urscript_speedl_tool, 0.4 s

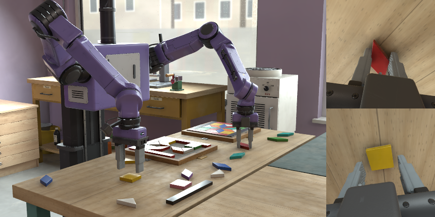R -103 402 1287, 0 100 0, 84 0 -55, 60. L 308 431 1644, 0 100 0, -99 0 14, 32. Base. Camera 445, 0 17 99, 100 1 0

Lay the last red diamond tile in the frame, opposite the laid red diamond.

speedl(in_tool([0.000, 0.000, 0.000, 0.00, 0.00, 0.00]), a=5) # right
rq_move(92) # right
speedl(in_tool([0.006, 0.031, -0.078, 0.00, 0.00, 0.15]), a=5) # left
rq_move(180) # left
set_base([0.000, 0.000, 0.000])
